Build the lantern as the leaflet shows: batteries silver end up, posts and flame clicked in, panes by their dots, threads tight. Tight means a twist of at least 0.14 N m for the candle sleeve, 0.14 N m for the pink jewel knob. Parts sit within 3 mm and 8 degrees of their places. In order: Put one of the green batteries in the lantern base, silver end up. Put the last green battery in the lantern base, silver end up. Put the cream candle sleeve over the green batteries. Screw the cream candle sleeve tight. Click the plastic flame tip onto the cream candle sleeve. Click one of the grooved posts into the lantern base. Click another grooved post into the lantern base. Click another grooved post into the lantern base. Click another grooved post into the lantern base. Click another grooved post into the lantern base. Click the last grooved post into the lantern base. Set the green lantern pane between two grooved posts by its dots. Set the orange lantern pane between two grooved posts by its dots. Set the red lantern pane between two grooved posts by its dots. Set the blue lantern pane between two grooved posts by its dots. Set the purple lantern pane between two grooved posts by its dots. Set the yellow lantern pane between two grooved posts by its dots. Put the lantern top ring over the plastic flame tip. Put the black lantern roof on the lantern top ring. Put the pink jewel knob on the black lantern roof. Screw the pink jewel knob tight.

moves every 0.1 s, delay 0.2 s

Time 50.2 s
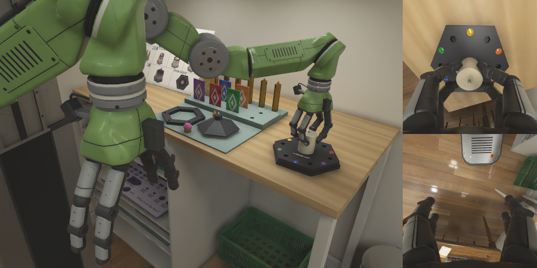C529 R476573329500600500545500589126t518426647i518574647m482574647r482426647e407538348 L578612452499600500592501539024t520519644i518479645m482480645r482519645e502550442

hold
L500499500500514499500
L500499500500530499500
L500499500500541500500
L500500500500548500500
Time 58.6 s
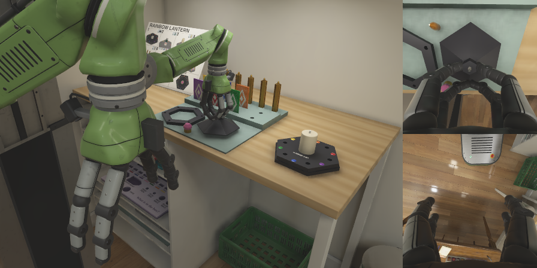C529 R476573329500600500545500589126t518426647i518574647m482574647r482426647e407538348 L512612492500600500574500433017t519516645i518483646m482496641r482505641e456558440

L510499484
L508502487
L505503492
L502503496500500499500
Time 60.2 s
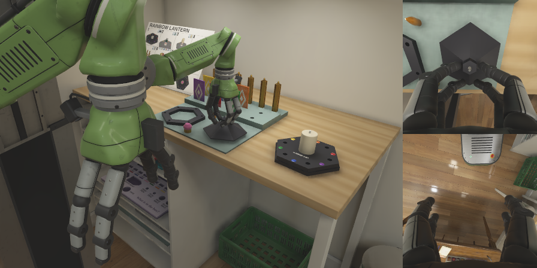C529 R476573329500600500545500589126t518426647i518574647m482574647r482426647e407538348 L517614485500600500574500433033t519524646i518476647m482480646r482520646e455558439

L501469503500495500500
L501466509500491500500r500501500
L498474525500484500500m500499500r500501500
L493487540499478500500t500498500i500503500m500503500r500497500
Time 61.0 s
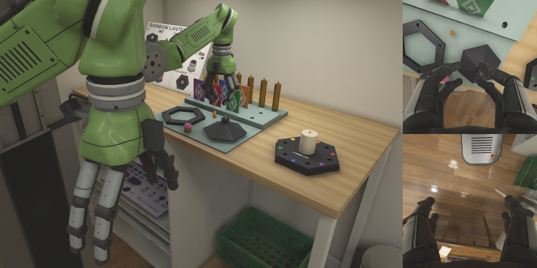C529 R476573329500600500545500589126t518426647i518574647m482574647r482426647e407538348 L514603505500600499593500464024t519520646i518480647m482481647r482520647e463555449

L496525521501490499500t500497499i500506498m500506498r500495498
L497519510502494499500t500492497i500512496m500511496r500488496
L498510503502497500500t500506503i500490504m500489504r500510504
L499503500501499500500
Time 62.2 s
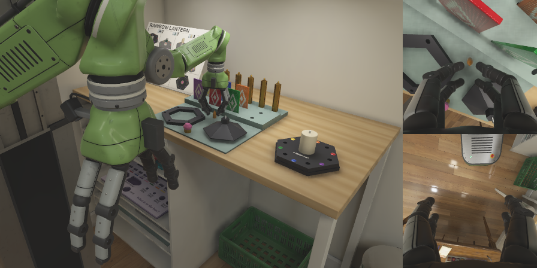C529 R476573329500600500545500589126t518426647i518574647m482574647r482426647e407538348 L511619516500600500598500481021t519518647i518482647m482482647r482518646e465559454

L499506499t500494500i500505500m500505500r500495500
L499504499t500494500m500505500
Lt500494500i500505500m500505500r500495500
L499500500t500499499i500500499m500505500r500495500
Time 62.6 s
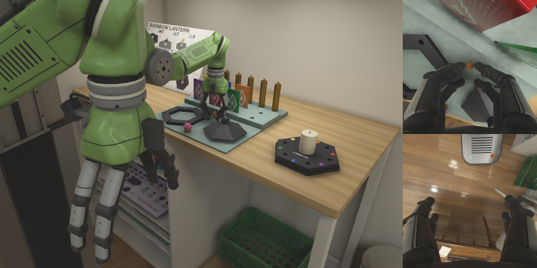C529 R476573329500600500545500589126t518426647i518574647m482574647r482426647e407538348 L511623516500600500598500481013t519513647i518485647m482485647r482514647e465560454

Lm500505500r500495500
Lm500505500r500495500
Lm500505500r500495500
Lm500501500r500499500
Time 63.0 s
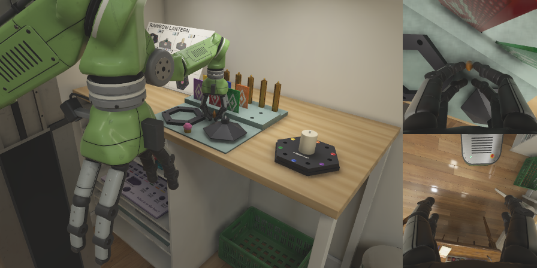C529 R476573329500600500545500589126t518426647i518574647m482574647r482426647e407538348 L511623516500600500598500481013t519513647i518484646m482490647r482509647e465560454

Lt500495498i500506498m500506497r500494497
Lt500491497i500513496m500512494r500488494
Lt500489495i500516494m500515492r500485492
hold
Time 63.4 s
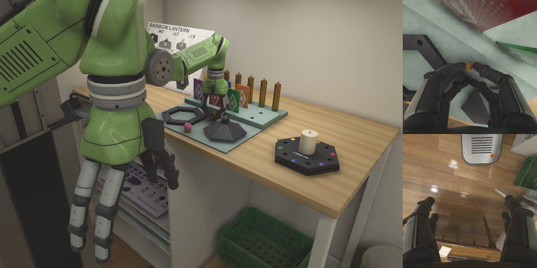C529 R476573329500600500545500589126t518426647i518574647m482574647r482426647e407538348 L511623516500600500598500481010t519511646i518485646m482494646r482506646e465560454

L499497499t499489496i500515494m500515493r500486493
L500487499m500514493
L502477496
L510470486
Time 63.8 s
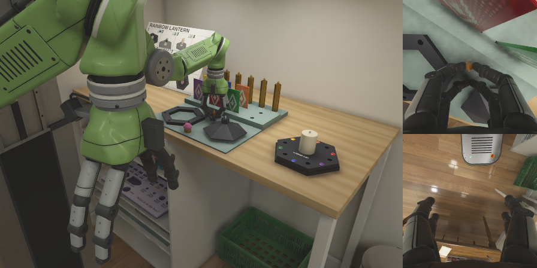C529 R476573329500600500545500589126t518426647i518574647m482574647r482426647e407538348 L511621516500600500598500481009t518511646i518486646m482494645r482505645e465560454

L520467475
L530471467
L535478461
L537484458
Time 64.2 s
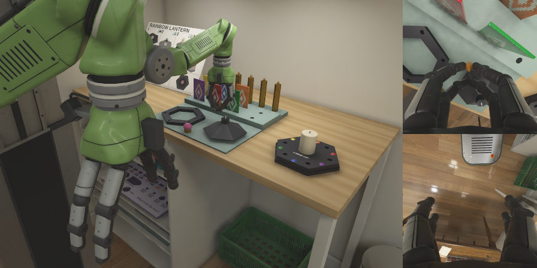C529 R476573329500600500545500589126t518426647i518574647m482574647r482426647e407538348 L522607505500600501598500481009t518511646i518486646m482494645r482505645e467557452

L537487458
L537489459
L538490458499501499500
L537490458
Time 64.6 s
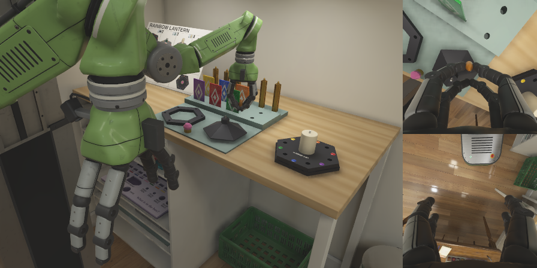C529 R476573329500600500545500589126t518426647i518574647m482574647r482426647e407538348 L539602487500600501598501481009t518511646i518486646m482494645r482505645e473555449

L537490458
L537490458
L537491458
L537492458
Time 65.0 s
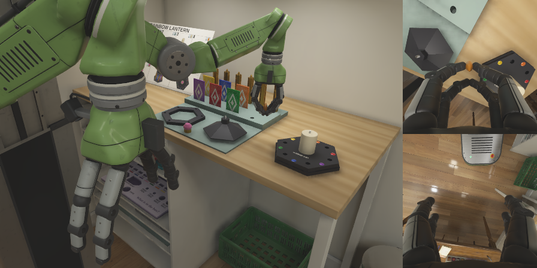C529 R476573329500600500545500589126t518426647i518574647m482574647r482426647e407538348 L554599472500600501598500480009t518511646i518486646m482494645r482505645e483552447

L536494459
L534497462t501489495i499515494
L529500467i499515494
L521505476i498515494
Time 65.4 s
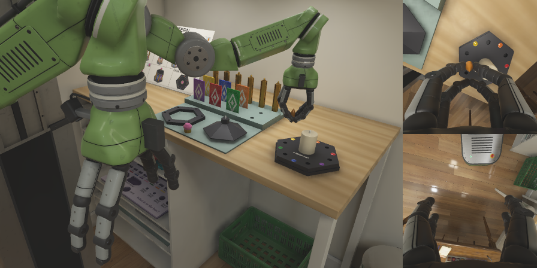C529 R476573329500600500545500589126t518426647i518574647m482574647r482426647e407538348 L573597453499600500598501480009t519511646i518486646m482494645r482505645e496548443

L512508485i498515494
L505506493i498515494
Li498515494
Li498515494
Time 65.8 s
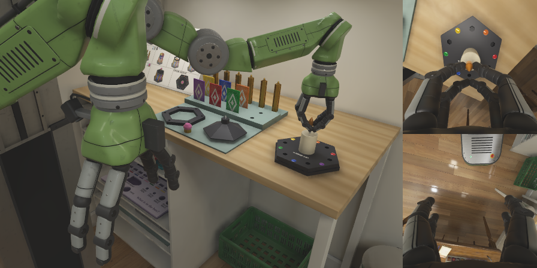C529 R476573329500600500545500589126t518426647i518574647m482574647r482426647e407538348 L578600447500600500598500480009t519511646i518486646m482494645r482505645e502547441

Li498515494
Li498515494
L499501499i498515494
L498502499i498515494
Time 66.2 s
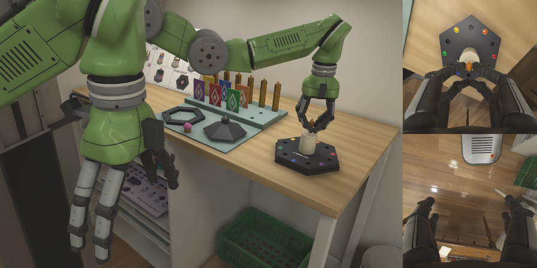C529 R476573329500600500545500589126t518426647i518574647m482574647r482426647e407538348 L578600448500600500598500480009t519511646i518486646m482494645r482505645e502547441

L498503499i498515494
L499504500i498515494
L499503500i498515494
L498502500i498515494
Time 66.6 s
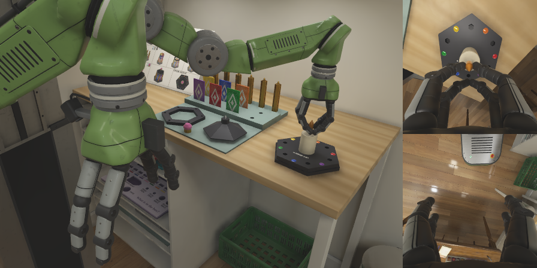C529 R476573329500600500545500589126t518426647i518574647m482574647r482426647e407538348 L578602447500600500598500480009t519511646i518486646m482494645r482505645e501548441

L498501500i498515494
Li498515494
Li499515494
Li499515494
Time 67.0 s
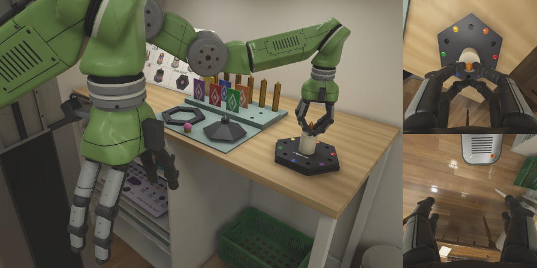C529 R476573329500600500545500589126t518426647i518574647m482574647r482426647e407538348 L578602447500600500598500480009t519511646i518486646m482494645r482505645e501548441

L499500500t500486493i499520491m500519490r500481490
L499500499t500476486i499534481m500532478r500468478
L499500499501500501500t499468478i499544469m500542465r500458465
L500500499t499468478i499544468
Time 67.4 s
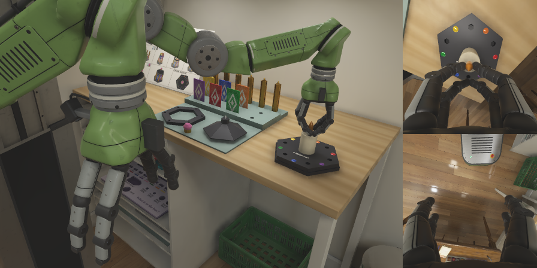C529 R476573329500600500545500589126t518426647i518574647m482574647r482426647e407538348 L578602447500600500598500480005t519509645i518488645m482495645r482505645e501548440

L500500499i499542470m500542465r500458465
L499502499t500470480i499542470
L499503500i499543470
L499505500
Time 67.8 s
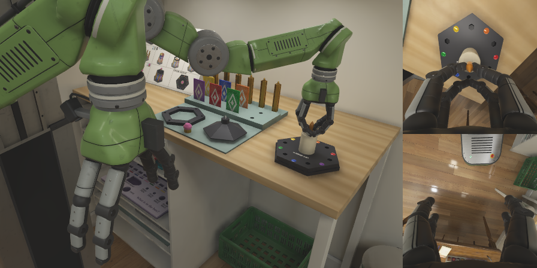C529 R476573329500600500545500589126t518426647i518574647m482574647r482426647e407538348 L578603447499600501598501480004t518508645i518488644m482495645r482504645e502548440

L500506499
L500507499
L499508500i499543470
L499509500i499543470
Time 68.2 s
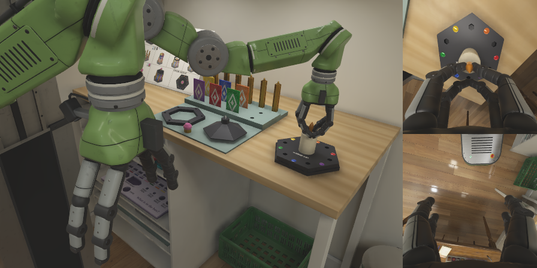C529 R476573329500600500545500589126t518426647i518574647m482574647r482426647e407538348 L578604447500600501598501480004t518508645i518488644m482495645r482504645e502548440

L499510500i499543470
Li499543470
hold
hold
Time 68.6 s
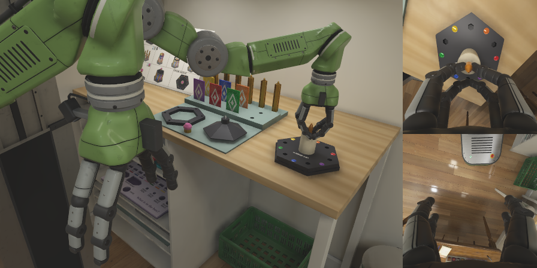C529 R476573329500600500545500589126t518426647i518574647m482574647r482426647e407538348 L578605447500600502598500480005t518508644i518487645m482495645r482504645e502548440

L498510500
L498512500
hold
hold
hold
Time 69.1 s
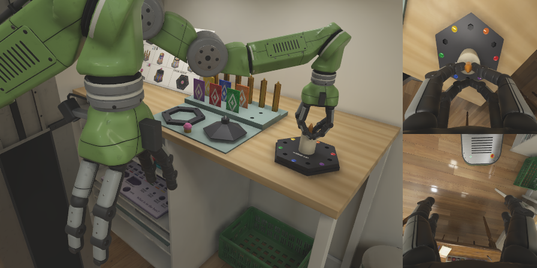C529 R476573329500600500545500589126t518426647i518574647m482574647r482426647e407538348 L578605447501600502598500480006t518508644i518486645m482495645r482504645e502548440

L498514500
L498516500
hold
hold
hold
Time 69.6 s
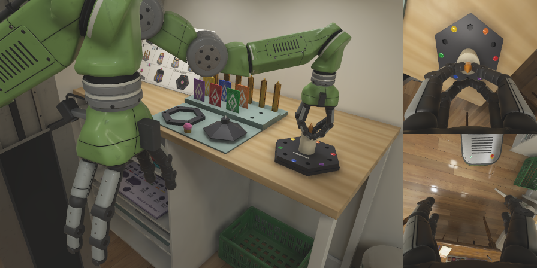C529 R475573329500600500545500589126t518426647i518574647m482574647r482426647e407538348 L578605447501600502598500480006t518507644i518486644m482495645r482504645e502548440

L497518500
L497519500
hold
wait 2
L497513500
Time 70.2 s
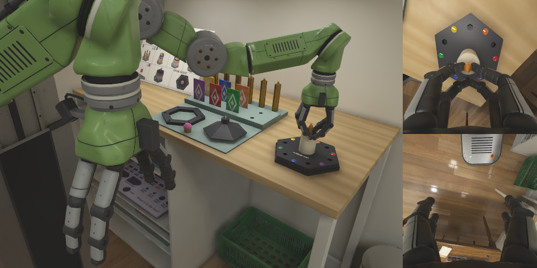C529 R475572329500600500545500589126t518426647i518574647m482574647r482426647e407538348 L578605447501600503598499480006t518507644i518485644m482495645r482504645e502548440

L497507500
L498503500
L497500500t500477486i500536479m500534475r500466475
L497499500t500492496i500514495m500513494r500487494
Lt500500499i500501500m500500501r500500501
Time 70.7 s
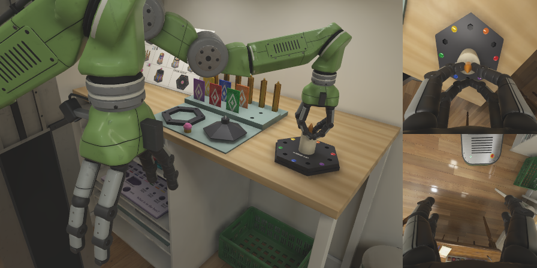C529 R477573329500600500545500589126t518426647i518574647m482574647r482426647e407538348 L578605447500600502598501480006t518508644i518486645m482495645r482504645e502548440

Lt500501500i500499500m500499500r500501500
Lt500500499i500499500m500499499r500501499
Lt500501500i500498500m500499499r500501499
Lt500504500i500495500m500494500r500506500
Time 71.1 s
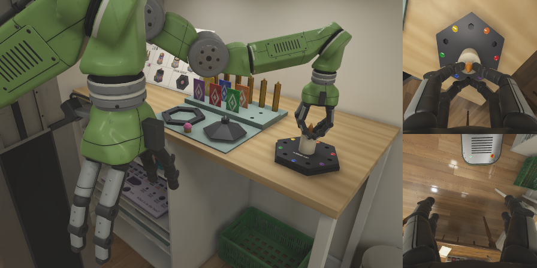C529 R476573329500600500545500589126t518426647i518574647m482574647r482426647e407538348 L578605447499600501598501480011t518511645i518484645m482492646r482507646e502548440

Lt500507501i500492501m500491500r500510500
Lt500509502i500491502m500491501r500510501
Lt500509502i500491502
Lt500508502i500493502
Lt500503501i500498501
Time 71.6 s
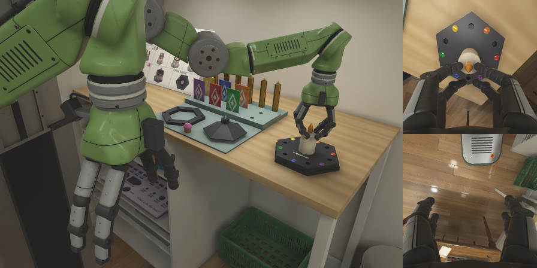C529 R476573329500600500545500589126t518426647i518574647m482574647r482426647e407538348 L578604447499600501598501480026t518519646i518477646m482483646r482517646e502548440

Lt500498500i500503501m500499500r500501500
Lt500496500
L499500500i500504501
L499498500t500499500i500502500m500501500r500499500
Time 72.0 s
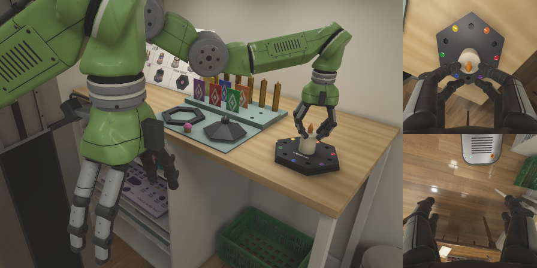C529 R476573329500600500545500589126t518426647i518574647m482574647r482426647e407538348 L578604447499600501598501480029t518521647i518477646m482482646r482518646e502548440

L500495500i500504500m500499500r500501500
L500492500
L499490500m500499500r500501500
L498493500
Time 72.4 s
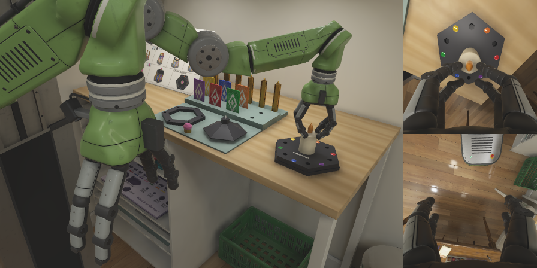C529 R477573329500600500545500589126t518426647i518574647m482574647r482426647e407538348 L578603447499600501598501480023t518519647i518480647m482481646r482519646e502547440

hold
hold
hold
L499499500t500497500i500503500m500503500r500498500
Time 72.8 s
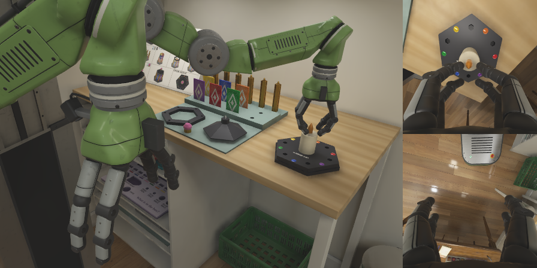C529 R476573329500600500545500589126t518426647i518574647m482574647r482426647e407538348 L578601447499600501598501480022t518519647i518481647m482481647r482519646e502547440

Lt500495500i500505500m500505500r500495500
L498498500t500495500i500505500
Lt500495500i500505500m500505500r500495500
Lt500495500i500506500m500505500r500495500
Lt500495500i500501500m500505500r500495500
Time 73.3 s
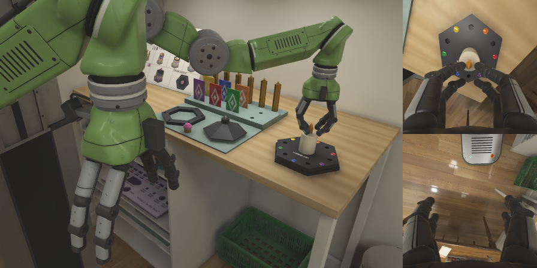C529 R476573329500600500545500589126t518426647i518574647m482574647r482426647e407538348 L578601447499600501598501480012t518513647i518486647m482486647r482514646e502547440

L499501500t500497500m500505500r500495500
L499503500t500500499m500505500r500495500
L499504500m500505500r500495500
L498504500t500498499i500504498m500501499r500499499
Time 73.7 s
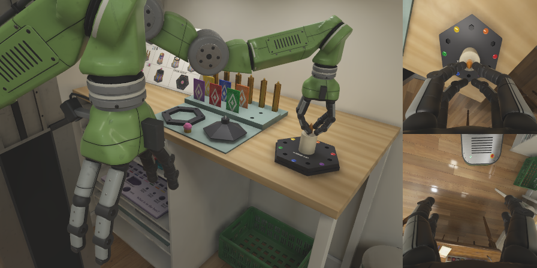C529 R476573329500600500545500589126t518426647i518574647m482574647r482426647e407538348 L578601447499600501598501480009t518510647i518486647m482491647r482509647e502547440

L498504500t500484494i500522490m500519490r500482490
L498505500t500472484i500539476m500535475r500466475
L498506500t500465476i500548464m500543463r500457464
L498506500t500466477m500541464r500458465
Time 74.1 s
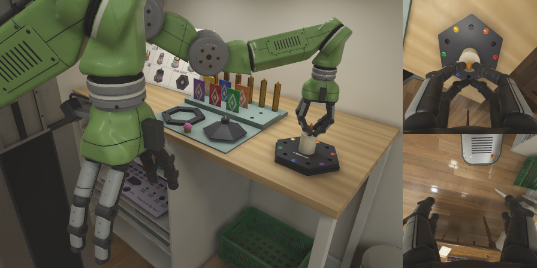C529 R476573329500600500545500589126t518426647i518574647m482574647r482426647e407538348 L578602447500600501598501480008t518510646i518486647m482495646r482506645e502547440

Lm500541465r500459466
Lt500468478
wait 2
L498502500
L497500500t500475485i500539476m500533476r500467477
L498499500t500491496i500515494m500513494r500487494
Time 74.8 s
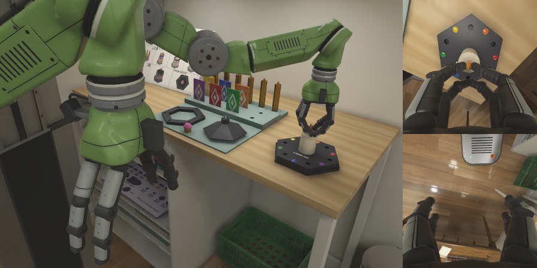C529 R476573329500600500545500589126t518426647i518574647m482574647r482426647e407538348 L578603447500600501598501480006t518508645i518486646m482496645r482505644e502547440

L498498500t500501500i500499500m500500501r500500501
Lt500501500i500499500m500499500r500501500
Lt500501499i500499500m500499499r500501499
Lt500501500i500498500m500499499r500501499
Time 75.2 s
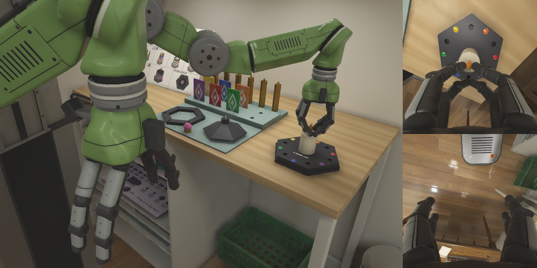C529 R476573329500600500545500589126t518426647i518574647m482574647r482426647e407538348 L578602447499600501598501480011t518511646i518484647m482493646r482507646e502547440

Lt500505500i500495500m500494500r500507500
Lt500508500i500494500m500490501r500509501
Li500497500m500490501r500509501
Lt500503501i500501500r500506501
Li500502500
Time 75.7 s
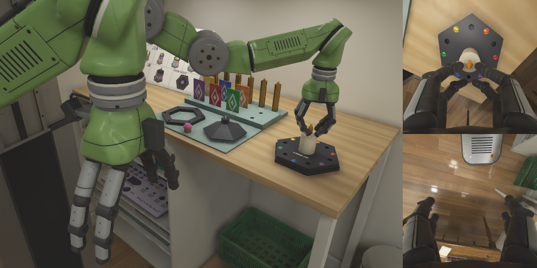C529 R476573329500600500545500589126t518426647i518574647m482574647r482426647e407538348 L578602447499600501598501480024t518519646i518479647m482485646r482515646e502547440

Lt500499500i500501500m500498500
Lr500501500
hold
L498498500
L498489500
L499478500500499499500
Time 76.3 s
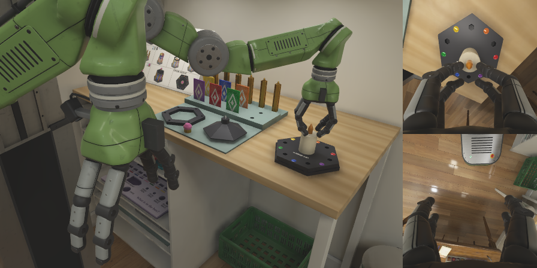C529 R476573329500600500545500589126t518426647i518574647m482574647r482426647e407538348 L578602447499600501598501480022t518519646i518481647m482481646r482518646e502547440

L499468509500497499500
L498463520500494500500
L497467535500491500500
L497475547500489500500t500502500i500498500m500498500r500502500
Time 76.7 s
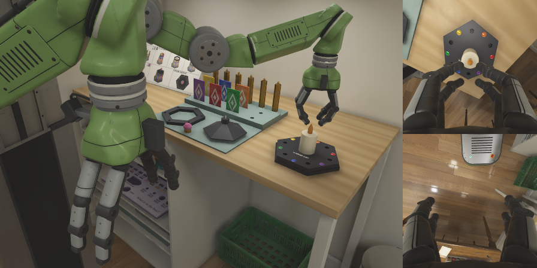C529 R476573329500600500545500589126t518426647i518574647m482574647r482426647e407538348 L578590451501600501599500485022t518519646i518481647m482481646r482519646e502544442

L497484554499489501500t500503500i500497500m500497500r500503500
L497491557500489501500
L497496558500490500500
L497497556500490500500r500501500
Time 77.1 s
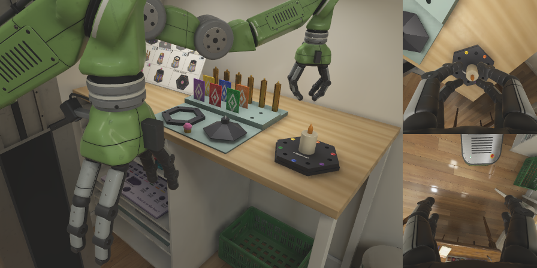C529 R476573329500600500545500589126t518426647i518574647m482574647r482426647e407538348 L576583477500600500600500503027t518521646i518478647m482479646r482521646e504539452

L497498557501491500500
L497499556501491499500
L496501556501490499500
L496502556501489499500
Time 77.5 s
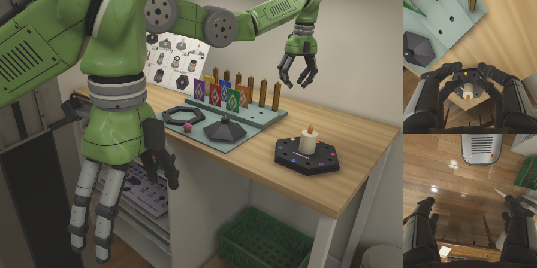C529 R476573329500600500545500589126t518426647i518574647m482574647r482426647e407538348 L574583502500600500599500517028t518522646i518478647m482478646r482522646e507534464

L497504552501490499500
L498507544501492499500
L498510532501494499500
L498511520501496499500
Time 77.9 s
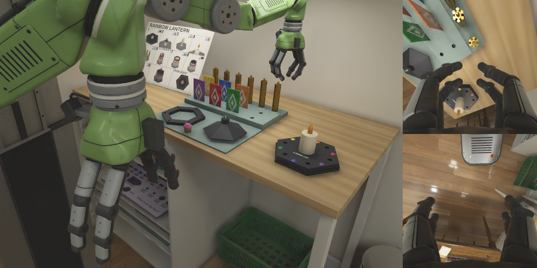C529 R476573329500600500545500589126t518426647i518574647m482574647r482426647e407538348 L573586523500600499595500530028t518522646i518478647m482478646r482522646e510527477

L499508509
hold
hold
L498499499
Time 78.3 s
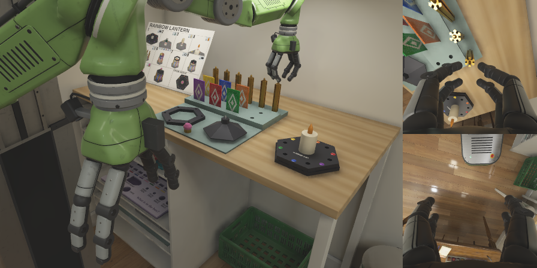C529 R476573329500600500545500589126t518426647i518574647m482574647r482426647e407538348 L573589527500600500595500533028t518522646i518478647m482478646r482522646e511524480

hold
hold
L499505499
L499511498
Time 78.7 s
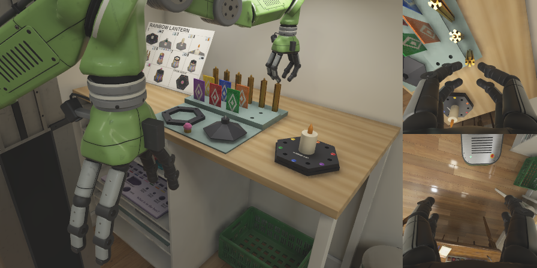C529 R476573329500600500545500589126t518426647i518574647m482574647r482426647e407538348 L573589527500600500595500533028t518522646i518478647m482478646r482522646e510525480

L499515498
L499516499
L499513499
L498509500t500498500i500503500m500502500r500498500
